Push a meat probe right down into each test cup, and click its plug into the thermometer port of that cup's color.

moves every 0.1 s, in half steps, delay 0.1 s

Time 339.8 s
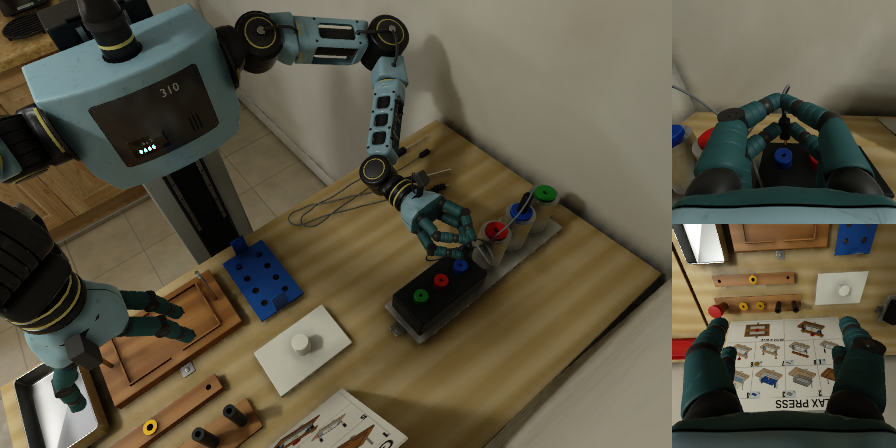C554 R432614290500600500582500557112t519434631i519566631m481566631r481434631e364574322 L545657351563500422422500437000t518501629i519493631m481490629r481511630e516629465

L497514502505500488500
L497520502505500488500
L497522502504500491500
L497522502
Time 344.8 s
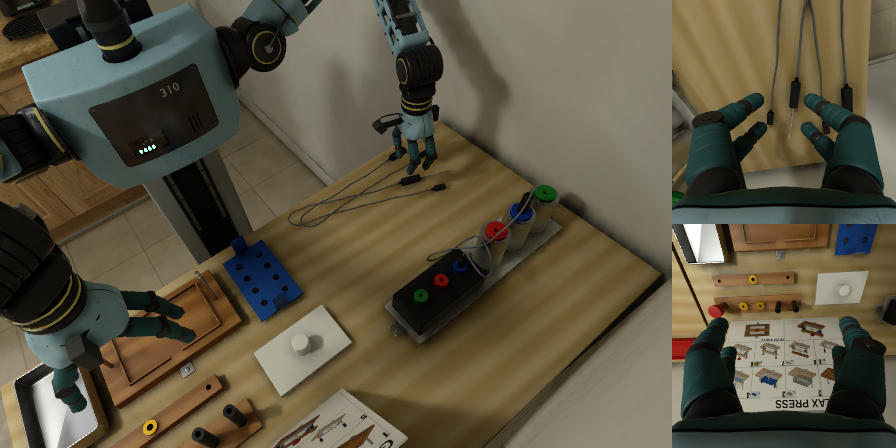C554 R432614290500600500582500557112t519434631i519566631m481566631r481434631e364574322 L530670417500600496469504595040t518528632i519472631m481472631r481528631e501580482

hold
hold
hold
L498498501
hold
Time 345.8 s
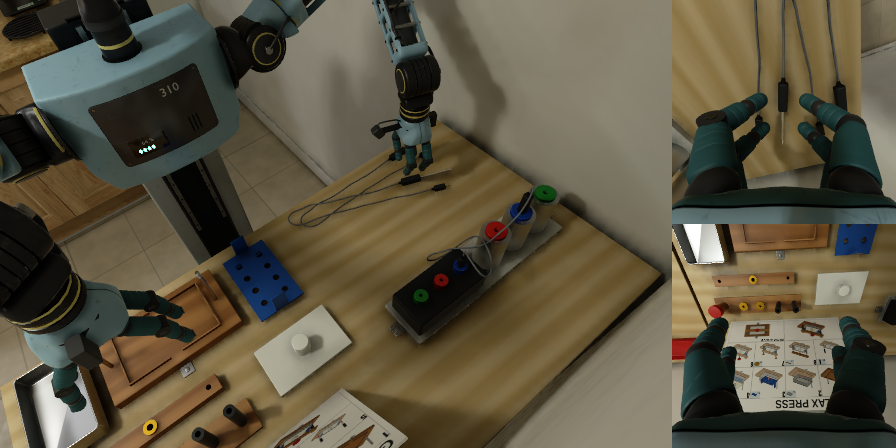C554 R432614290500600500582500557112t519434631i519566631m481566631r481434631e364574322 L530676420500600500472500596031t518523632i519476631m481476631r481524631e504583481

L498566501t500494499i500504500r500495500
L497550499t500494499i500504500m500505500r500495500
L497532499499500498500t500494500i500504500m500505500r500495500
L497516499i500504500r500495500
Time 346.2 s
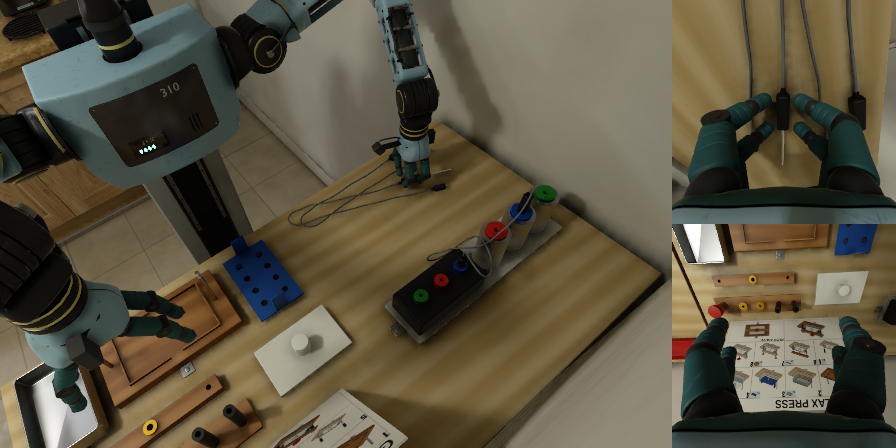C554 R432614290500600500582500557112t519434631i519566631m481566631r481434631e364574322 L530687420499600500473499596020t518516631i519480631m481481631r481519631e508590480

Lt500496500i500504500m500505500r500495500
Lt500499500i500504500m500505500r500495500
Lt500499500i500501500m500501500r500499500
Lt500482491i500526487m500525487r500474486
Lt500467478i500545466m500544465r500455464
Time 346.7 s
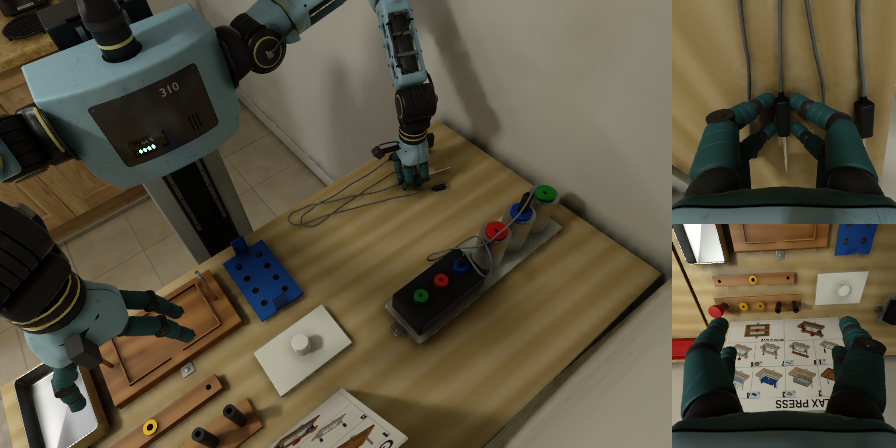C554 R432614290500600500582500557112t519434631i519566631m481566631r481434631e364574322 L530689420500600500473500596013t518512632i519483631m481485632r481515632e509591479

Lt501460465i500552444m500551443r500449442
Lt501462467i500551446m500550445r500450444
Lt500465471i500550449m500549449r500451448
Lt499469478i500547458m500546458r500454458
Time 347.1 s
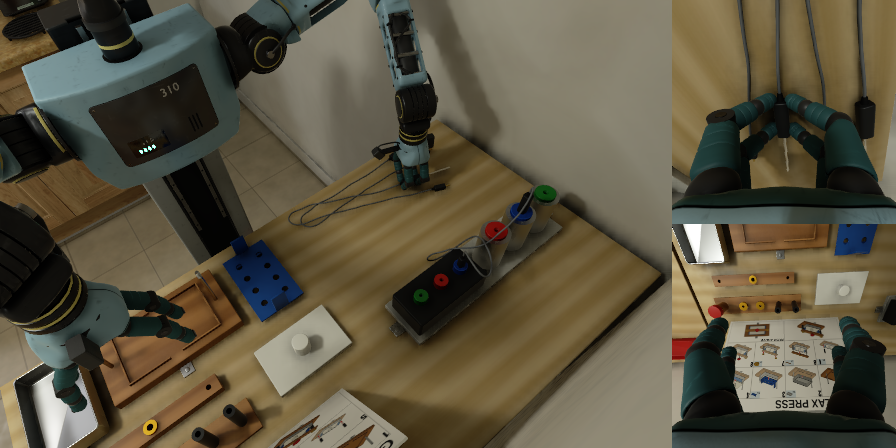C554 R432614290500600500582500557112t519434631i519566631m481566631r481434631e364574322 L530690420500600500473500596007t519508629i519485630m481487630r481512630e509591479

Lt498480487i500533474m500542467r500458466
hold
Lt499476482i500537468m500545459r500454458
Lt499473478i500540461m500548452r500452451
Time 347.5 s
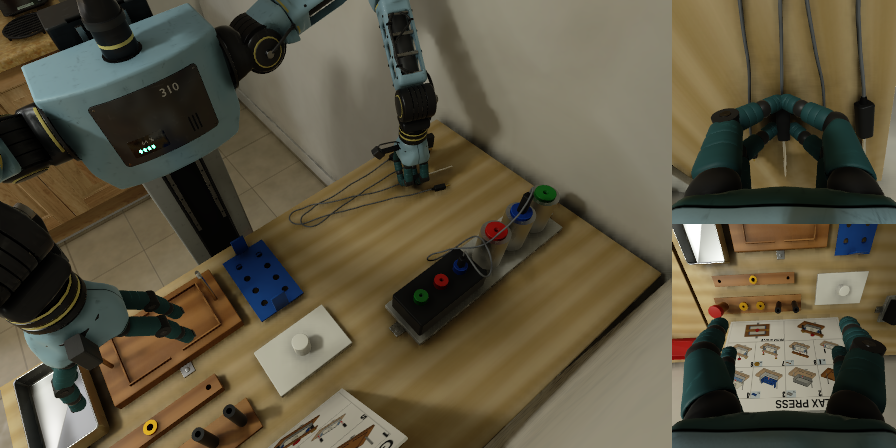C554 R432614290500600500582500557112t519434631i519566631m481566631r481434631e364574322 L530689420500600500473500596000t520502626i519493627m481487630r481512630e509591479

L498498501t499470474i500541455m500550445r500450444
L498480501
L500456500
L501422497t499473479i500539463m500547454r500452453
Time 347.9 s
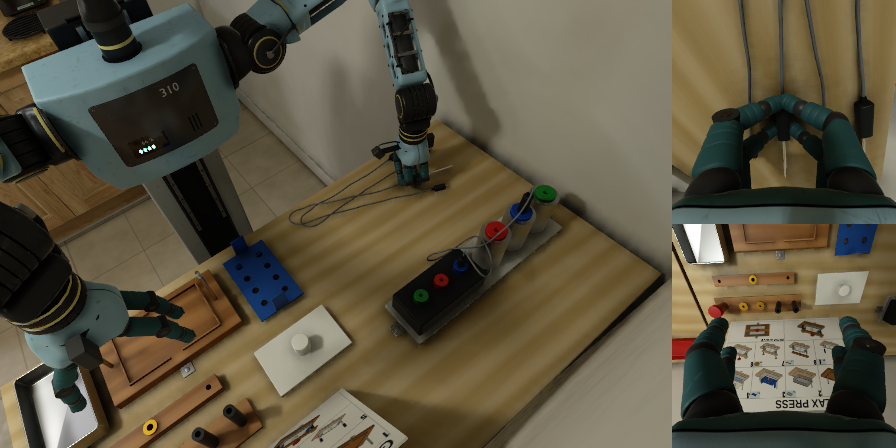C554 R432614290500600500582500557112t519434631i519566631m481566631r481434631e364574322 L530689419500600500473500596000t520502626i519494626m481487630r481512630e508591480

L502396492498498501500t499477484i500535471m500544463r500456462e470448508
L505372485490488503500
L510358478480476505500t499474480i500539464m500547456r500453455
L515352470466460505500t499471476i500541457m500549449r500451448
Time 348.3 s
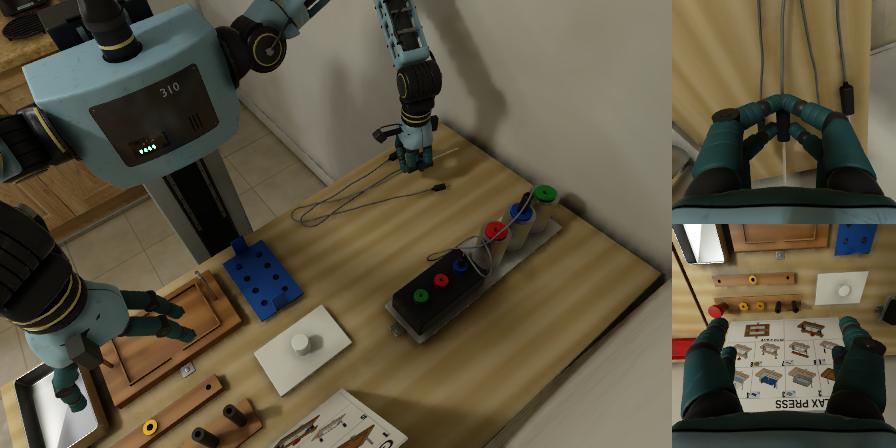C554 R432614290500600500582500557112t519434631i519566631m481566631r481434631e364574322 L531674418500600499471501596000t519502626i519493627m481487630r481512630e504582481

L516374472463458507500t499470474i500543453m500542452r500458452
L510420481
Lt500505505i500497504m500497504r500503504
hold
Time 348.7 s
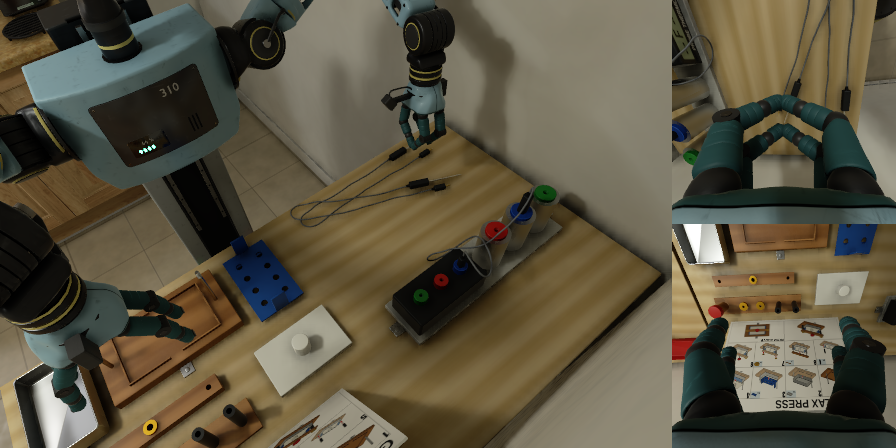C554 R432614290500600500582500557112t519434631i519566631m481566631r481434631e364574322 L533653414499598481452516586000t519502626i519494627m481495627r481504627e496578487

hold
Lt500499501i500501501m500502501r500499501
Lt500498500i500504500m500504500
L497504502502502499500t500510500i500493500m500492500r500509500
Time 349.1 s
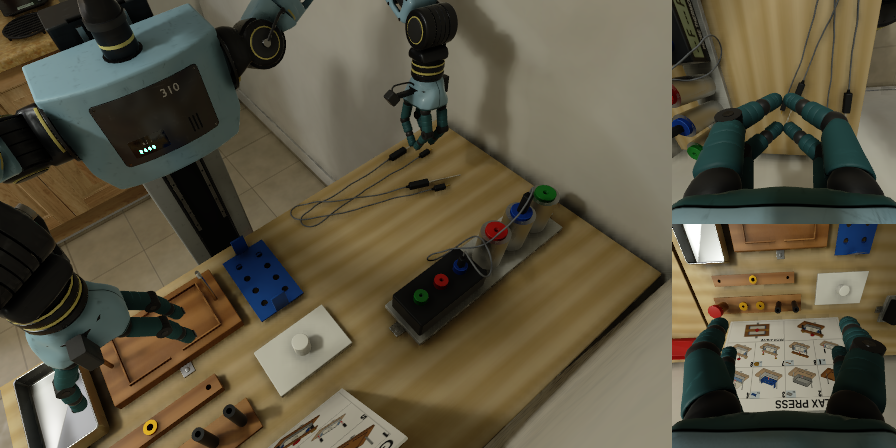C554 R432614290500600500582500557112t519434631i519566631m481566631r481434631e364574322 L534652413498598479450517585000t519507631i519491631m481492631r481507631e496578488

L498522504506508499500t500516500i500487500m500486500r500515500
L499544505512518498500
L499566507518526495500
L499578510520530495500
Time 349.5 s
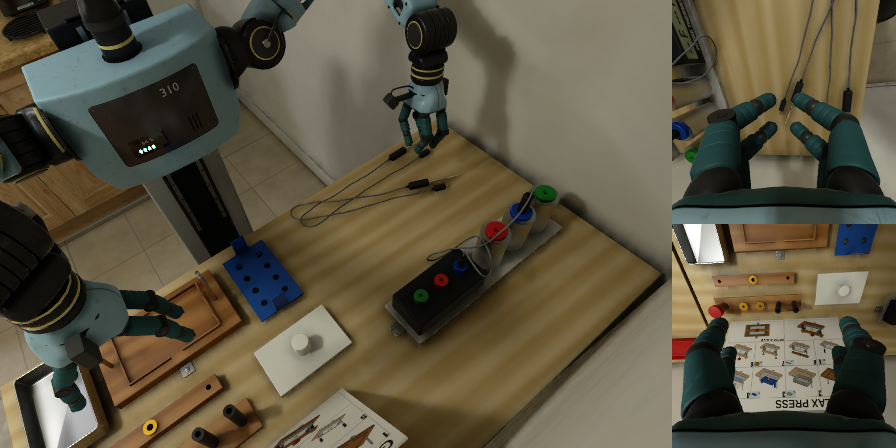C554 R432614290500600500582500557112t519434631i519566631m481566631r481434631e364574322 L534655413498598482454515588020t519519631i519482631m481482632r481518631e497579487

L497578511520530495500
L497572511520526495500
L498560508518524495500
L497548506513518495500e525522479
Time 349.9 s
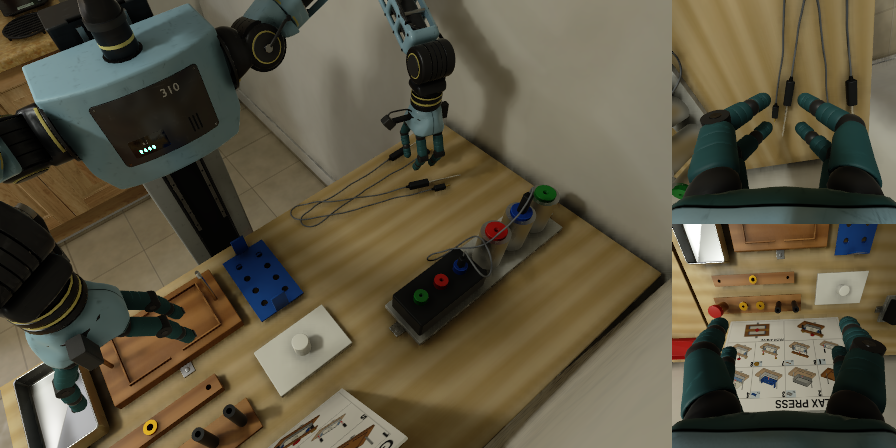C554 R432614290500600500582500557112t519434631i519566631m481566631r481434631e364574322 L534668415498600494470505595027t519522631i519478631m481479631r481521631e503584483

L498528504
hold
L497502502500502500500
hold
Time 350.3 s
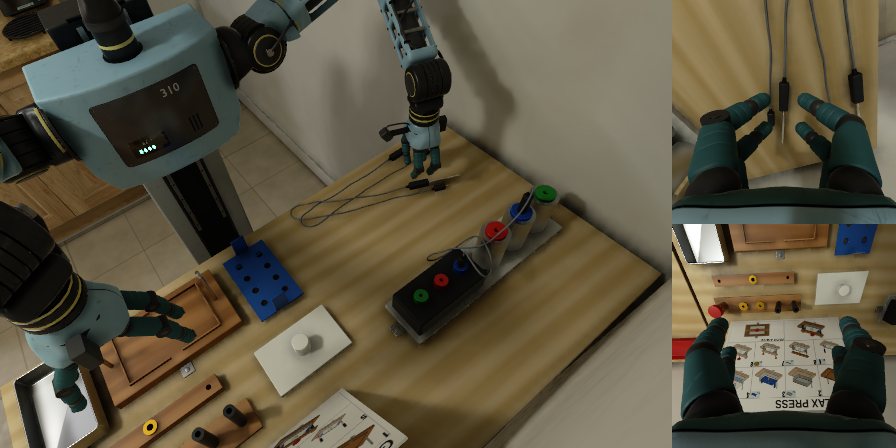C554 R432614290500600500582500557112t519434631i519566631m481566631r481434631e364574322 L534674416500600500477500597027t519522631i519478631m481479631r481522631e506587480

hold
L497516502t500498500i500502500m500503500r500498500
L497536502502502499500t500496499i500506498m500507498r500493498
L498556504t500486495i500521492m500522491r500479492
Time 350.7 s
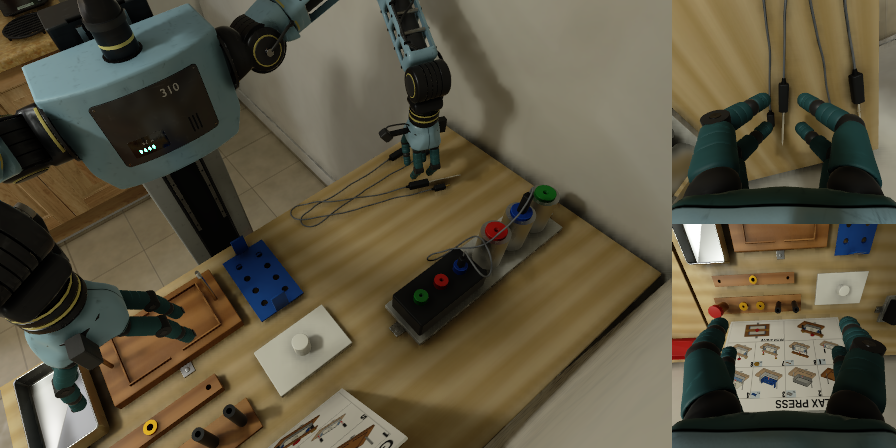C554 R432614290500600500582500557112t519434631i519566631m481566631r481434631e364574322 L534676416500600500478500598025t519521631i519479631m481480631r481521631e507587480

L498564504t500495499i500508498m500509498r500492498
L498560504500502500500t500502502i500497502m500496502r500504502
L497550502t500507503i500490504m500489504
L498532501
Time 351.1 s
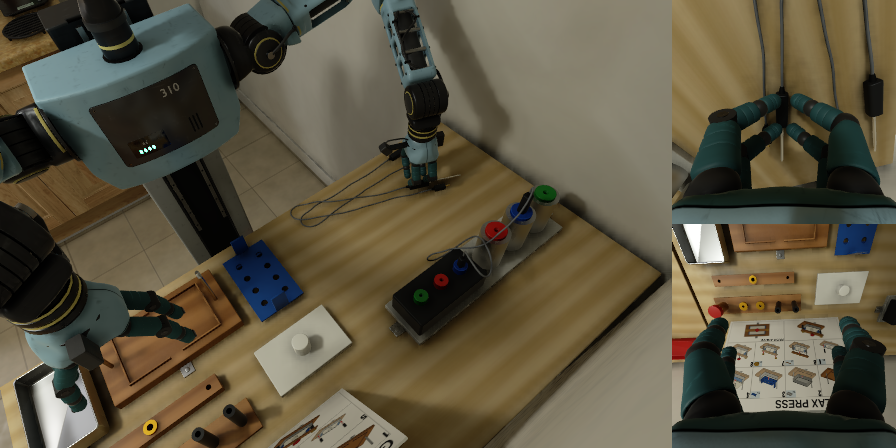C554 R432614290500600500582500557112t519434631i519566631m481566631r481434631e364574322 L534686416500600501479499598012t519516630i519487629m481488629r481513629e509593479

L498518501m500495501
hold
hold
hold
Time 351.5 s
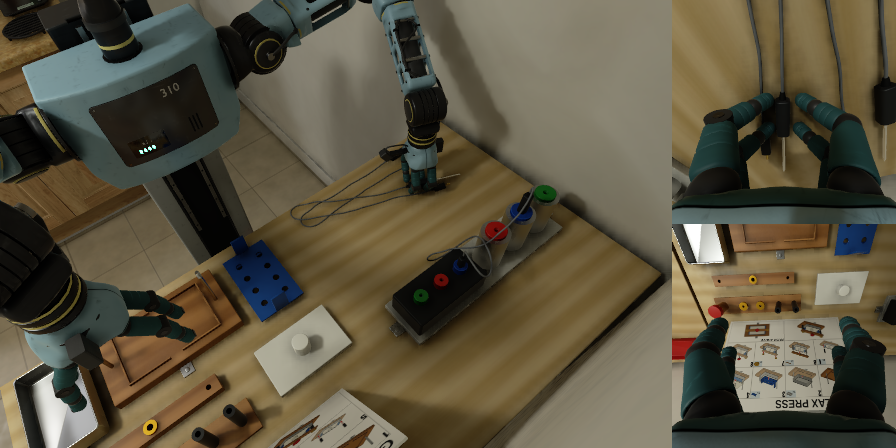C554 R432614290500600500582500557112t519434631i519566631m481566631r481434631e364574322 L534689416500600500479499598021t519519631i519482631m481482631r481519631e511596479

hold
L497500502499500498500t500495500i500505500m500505500r500494500
hold
Lt500495500m500505500
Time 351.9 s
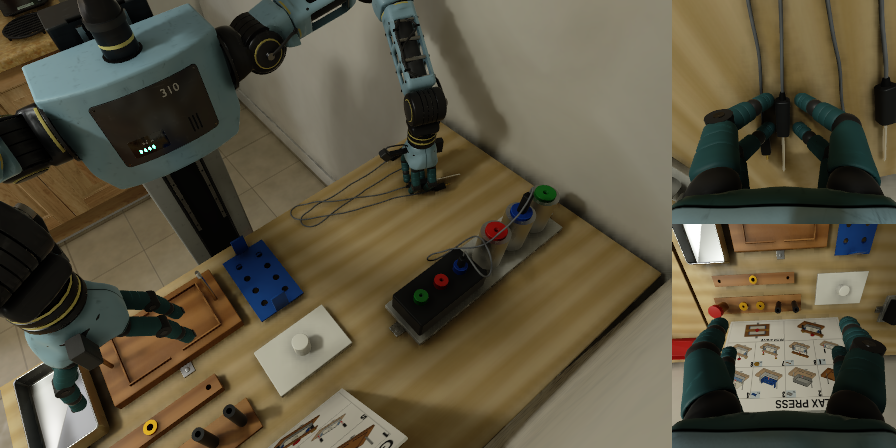C554 R432614290500600500582500557112t519434631i519566631m481566631r481434631e364574322 L534689417500600500479500598018t519517631i519483631m481483631r481517631e511596479

Lt500495500i500505500m500505500r500494500
L497502499t500492497i500512495m500512495r500487495
Lt500475486i500536477m500536477r500463476
Lt500464472i500549452m500549452r500450451
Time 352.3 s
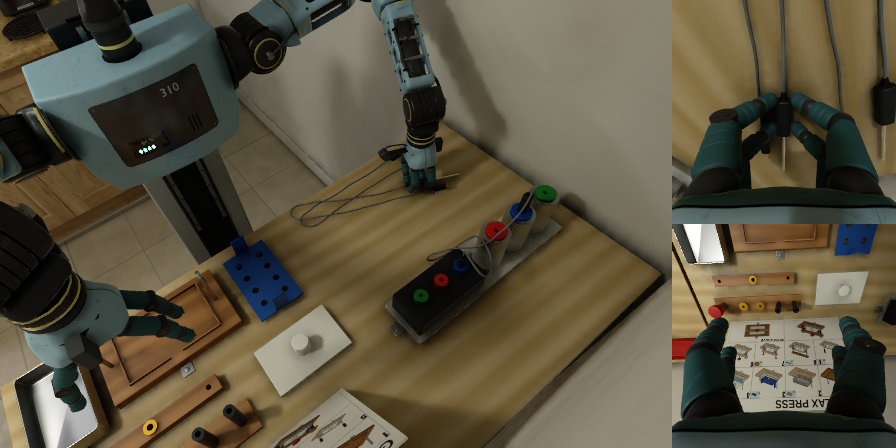C554 R432614290500600500582500557112t519434631i519566631m481566631r481434631e364574322 L534689417501600500479500598011t519513631i519486631m481486631r481514632e510596479

Lt500461468i500550444m500550444r500449443
Lt499463470m500550444
Lt498472477i500544450r500450443
Li500542454
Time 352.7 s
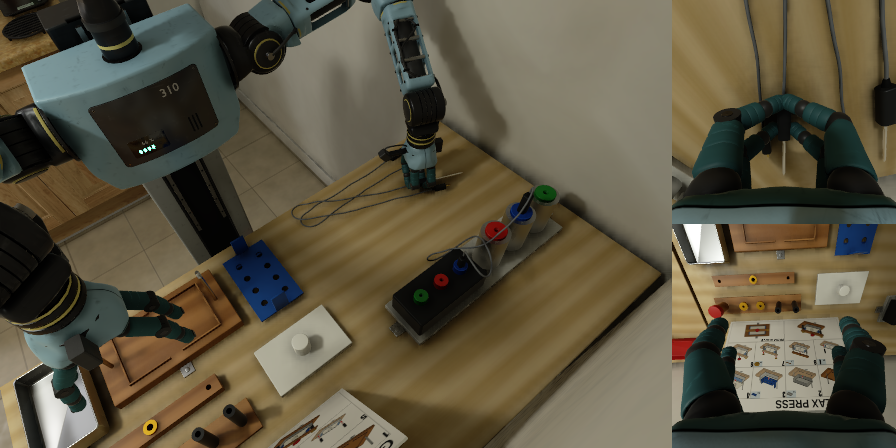C554 R432614290500600500582500557112t519434631i519566631m481566631r481434631e364574322 L534689416501600500479500598000t520504626i519496626m481488630r481512631e511596479

hold
hold
L498480501
L498456501t499471476
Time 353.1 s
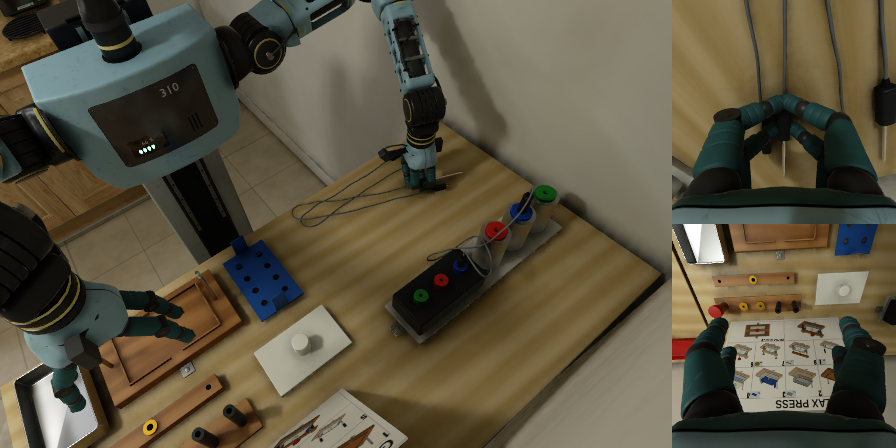C554 R432614290500600500582500557112t519434631i519566631m481566631r481434631e364574322 L534689416500600500479500598000t519504626i519496626m481488630r481512631e510596479

L500420496t499472478i500541457m500549448r500450447
L502394492498498501500t499476483i500538465m500546457r500453456
L505370485489486501500t499478485i500535470m500544462r500455461
L510356481477474504500t499475482i500539463m500547455r500452454e457444525
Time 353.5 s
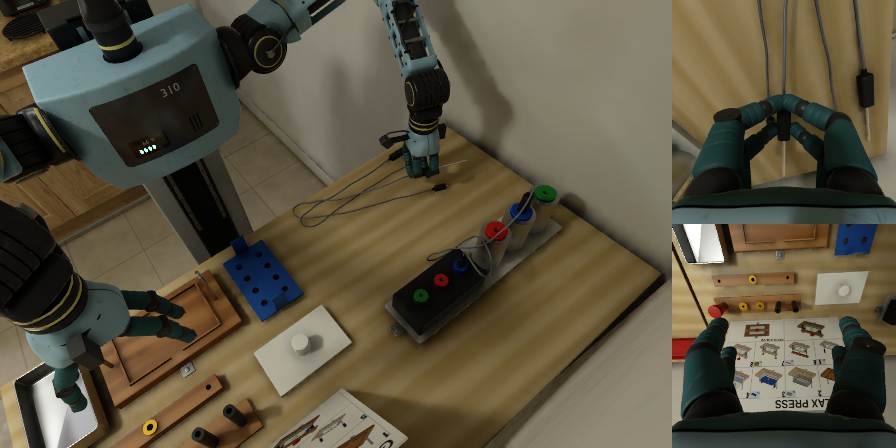C554 R432614290500600500582500557112t519434631i519566631m481566631r481434631e364574322 L534677415500600499479501598000t520504626i519495627m481488630r481512631e508590480

L515352473462458506500t499472478i500541456m500549448r500450447e449452536
L519356469452448509500t499471476i500542453m500550444r500450443e448466541
L521368460443442509500e453484543
L524382454437440511500e458496540
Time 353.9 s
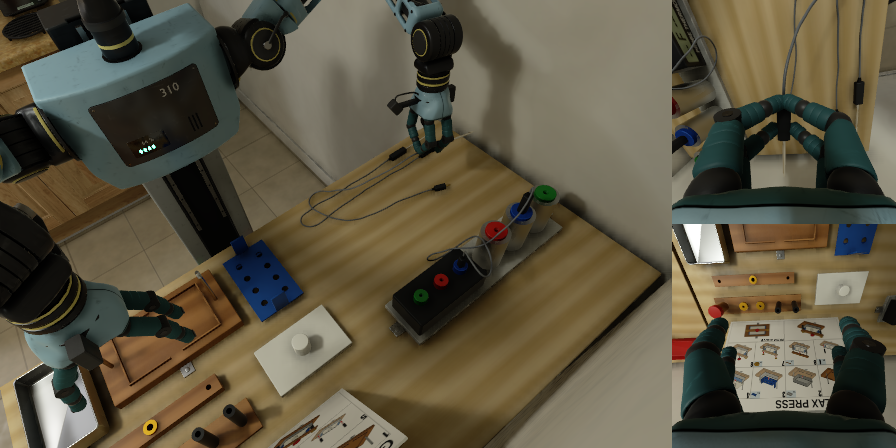C554 R432614290500600500582500557112t519434631i519566631m481566631r481434631e364574322 L537653410500598479457519588000t520504626i519495627m481488630r481512631e500581485

L526400448434440513500
L527416446432442514500
L527430443432444514500
L528442440430446515500
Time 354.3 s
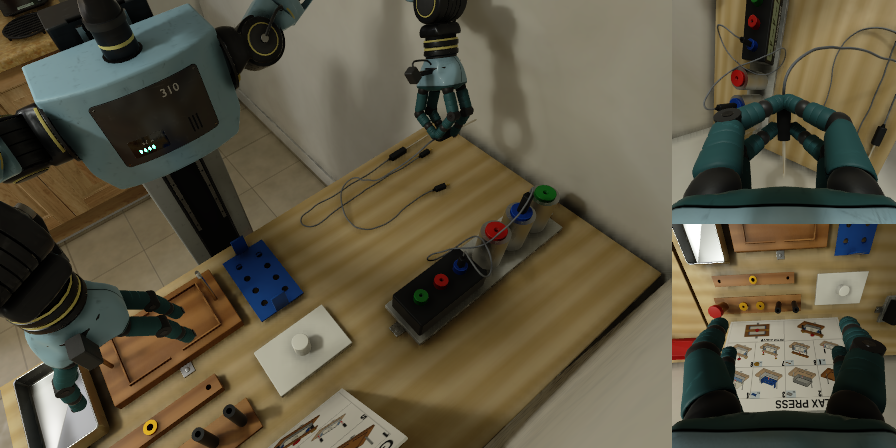C554 R432614290500600500582500557112t519434631i519566631m481566631r481434631e364574322 L542637401506584446429542557000t520504626i519495627m481488630r481512631e494581492

L529452438428448516500
L530460435427450517500
L531468434426452519500
L530476432427452521500
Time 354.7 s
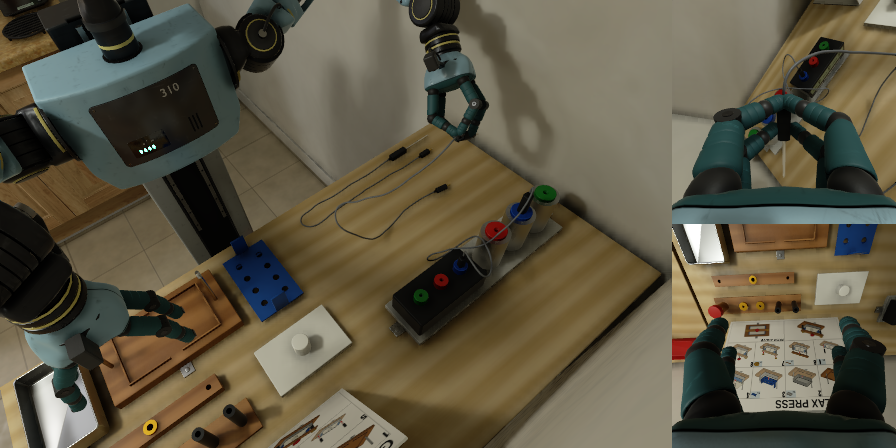C554 R432614290500600500582500557112t519434631i519566631m481566631r481434631e364574322 L547628390519558421414548515000t520504626i519495627m481488630r481512631e492585495

L530482432426454524500
L532488431425456526500
L533494433426458528500
L536502434428460532500
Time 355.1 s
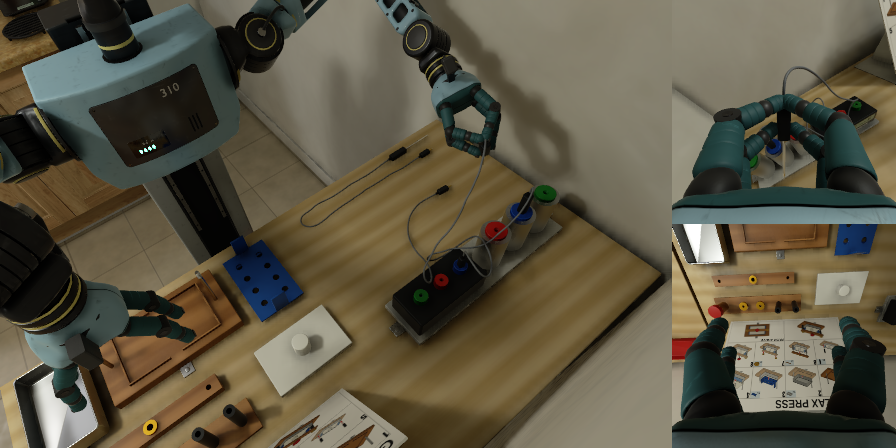C554 R432614290500600500582500557112t519434631i519566631m481566631r481434631e364574322 L553625378535526410409533474000t520504626i519495627m481488630r481512631e497592494

L535516436439464530500
L532528443450470526500
L525542456468480516500
L515548470
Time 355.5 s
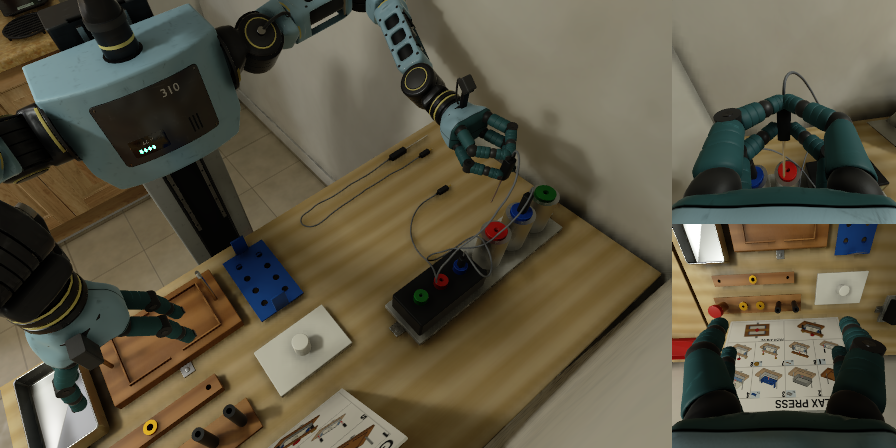C554 R432614290500600500582500557112t519434631i519566631m481566631r481434631e364574322 L560627368550503414413504450000t520504626i519495627m481488630r481512631e507605487

L507538484
Lt499472478i500541456m500549448r500450447
L497506499500500500500t499476483i500538465m500546457r500453456
Lt499480487i500534473m500542466r500457465
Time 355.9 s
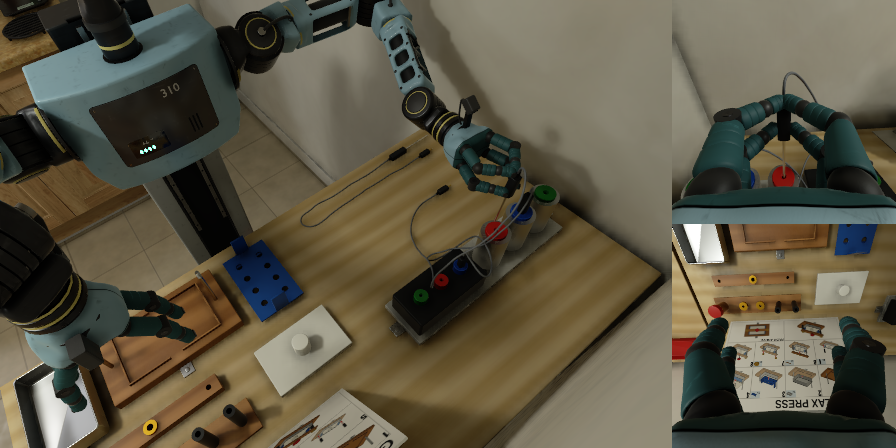C554 R432614290500600500582500557112t519434631i519566631m481566631r481434631e364574322 L562632365553500415415500447000t520504626i519495627m481488630r481512631e511611482

hold
hold
L497502499498500497500i500534472
L499504498494500494500
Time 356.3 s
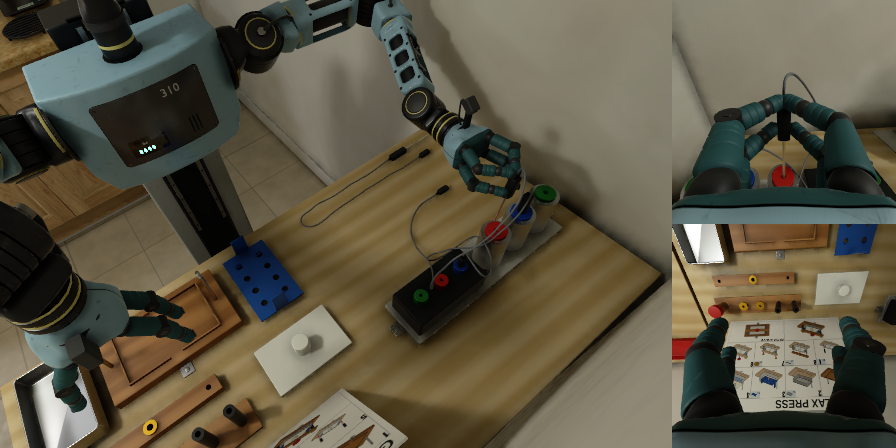C554 R432614290500600500582500557112t519434631i519566631m481566631r481434631e364574322 L562633365552500415415500448000t520504626i519495627m481488630r481512631e511611482

L499506498492500493500
L499508498492500493500
L497508499493500495500
L497510499495500496500
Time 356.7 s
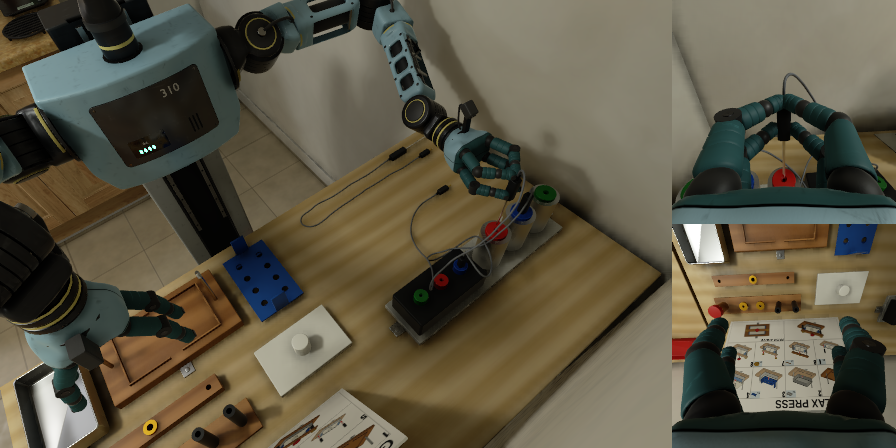C554 R432614290500600500582500557112t519434631i519566631m481566631r481434631e364574322 L562634364552495415415501447000t520504626i519495627m481488630r481512631e511612481

L497514499
L498518501
L497522502
L497528502
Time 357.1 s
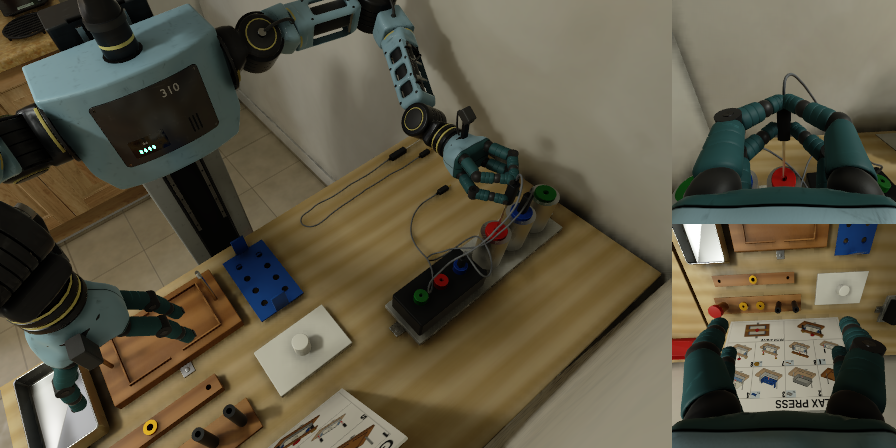C554 R432614290500600500582500557112t519434631i519566631m481566631r481434631e364574322 L562636364552493415415501447000t520504626i519495627m481488630r481512631e512614480

L496544500
L497560499
L498570501
L497570499
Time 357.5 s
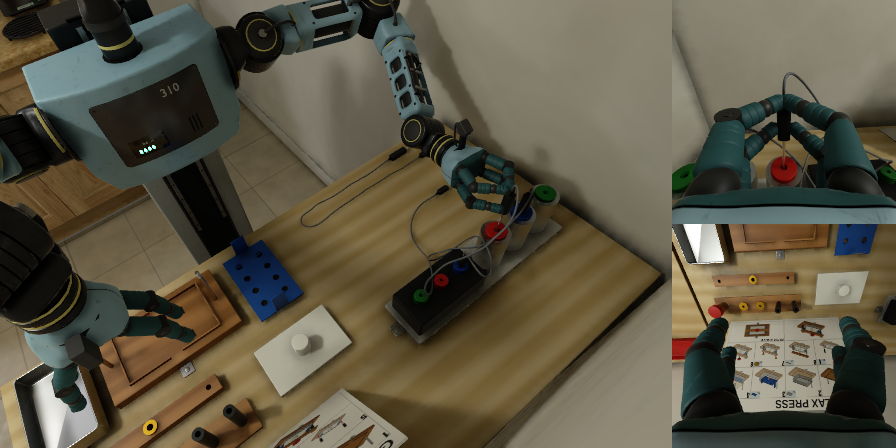C554 R432614290500600500582500557112t519434631i519566631m481566631r481434631e364574322 L562644364552493415415501447000t520504626i519495627m481488630r481512631e513616479

L497568502t499478485i500536469m500544462r500455461
L497568502t499475481i500539462m500547455r500452454
L498558501t499472477i500541455m500549447r500450446
L498548501t499471476i500542452m500550444r500450443
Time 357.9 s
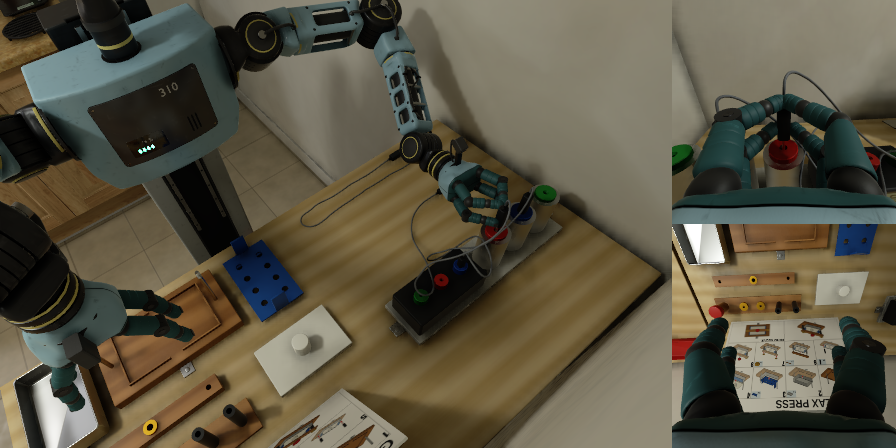C554 R432614290500600500582500557112t519434631i519566631m481566631r481434631e364574322 L562654364552492415415501447000t520504626i519495627m481488630r481512631e513621476

L498536501
L498528501
hold
L498520501
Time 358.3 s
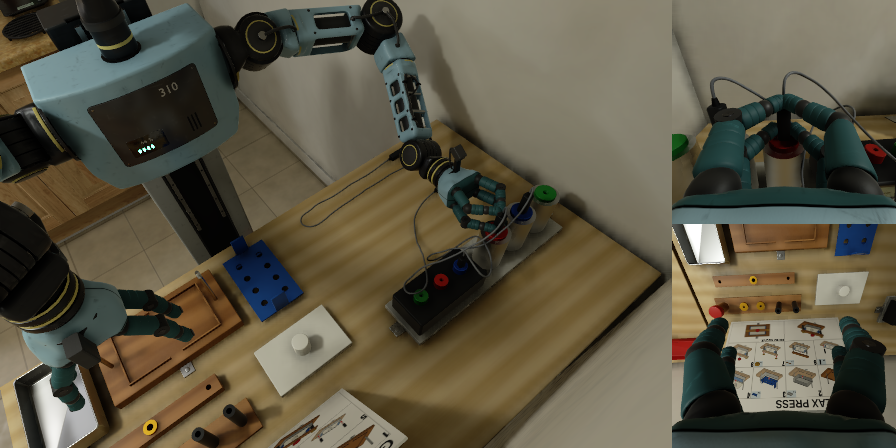C554 R432614290500600500582500557112t519434631i519566631m481566631r481434631e364574322 L562657364552491415415502447000t520504626i519495627m481488630r481512631e514624474

L498508501
L498498501
L498496501
hold
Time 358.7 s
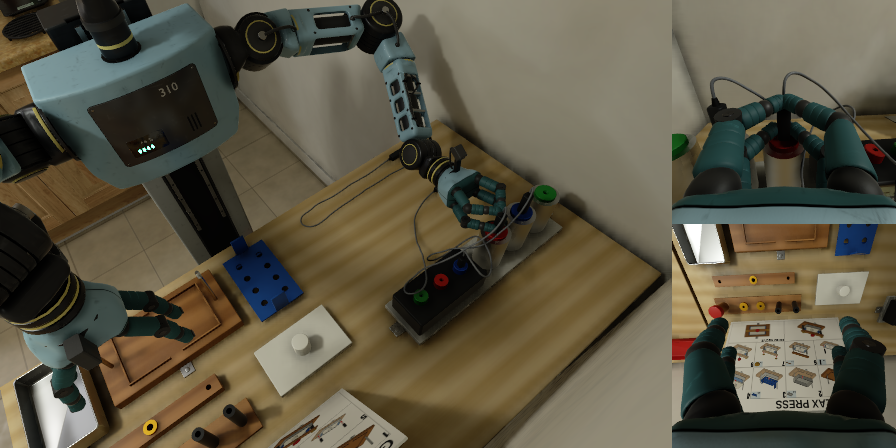C554 R432614290500600500582500557112t519434631i519566631m481566631r481434631e365574322 L562657364552492415415501447000t520504626i519495627m481488630r481512631e514623474

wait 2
Lt499484490i500527480m500534478r500466477
L497498502t501500500i500501500m500501500r500501500
Lt500502500i500498500m500498500r500502500
L495500503t500504500i500496500m500496500r500504500
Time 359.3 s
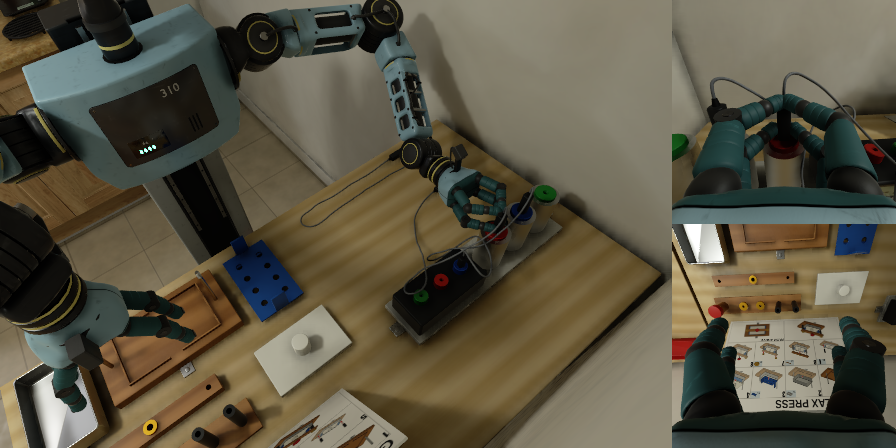C554 R432614290500600500582500557112t519434631i519566631m481566631r481434631e364574322 L562657364552493415415501447000t520505626i519495627m481487631r481513631e514623475

L487498517t499511502i500487502m500490500r500510500
L476496534502500499500t499515504i500480503m500487500r500513500
L468484553511502496500t499515504i500479503m500489500r500510500
L463472565523506492500t499510502i500488502m500495500r500505500
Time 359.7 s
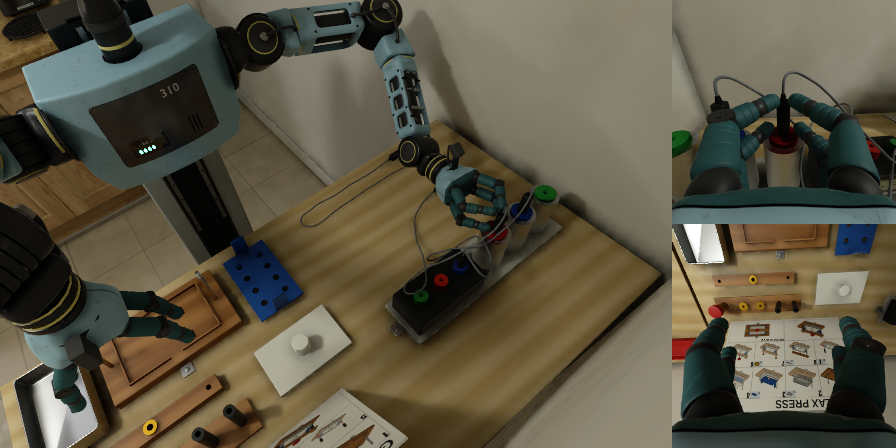C554 R432614290500600500582500557112t519434631i519566631m481566631r481434631e364574322 L561657367552493415415501447014t519515628i519485629m481479631r481521631e513621476

L461466566545512486500t499506501i500496501
L464466562563518480500
L470474556574522481500
L473484554581526484500t500501500
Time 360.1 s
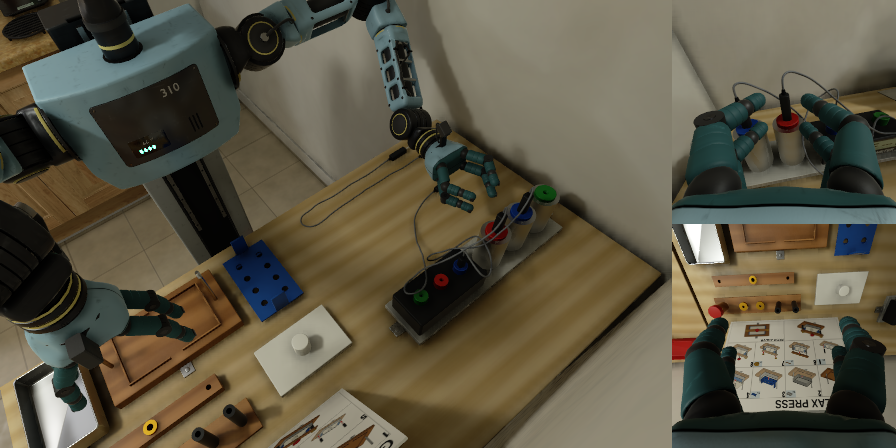C554 R432614290500600500582500557112t519434631i519566631m481566631r481434631e364574322 L555653377548508413413517453036t518525631i519473631m481473631r481526631e508607486

L475494553583528487500
L474502552583530492500
L475508549581534497500
L477514548581536500500
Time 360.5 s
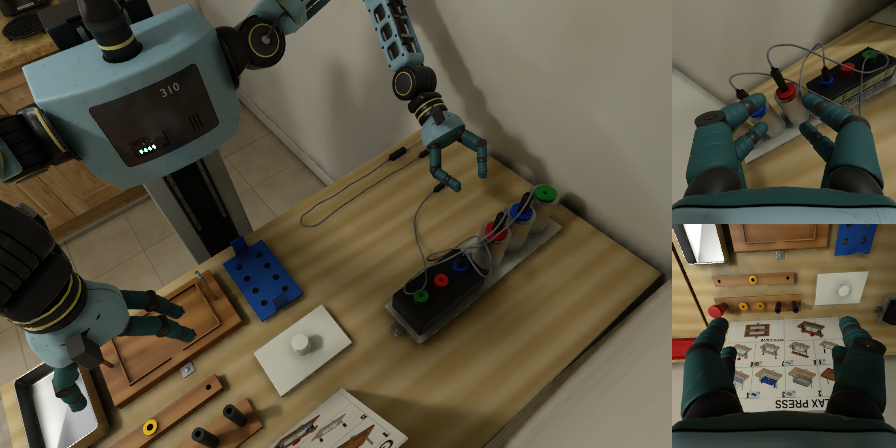C554 R432614290500600500582500557112t519434631i519566631m481566631r481434631e364574322 L552653386538543418411541480036t518526631i519474631m481473631r481526631e500589489

L479520549580538503500
L480524550577542507500
L482528549576544508500e521490465
L482532549572548509500e532500459
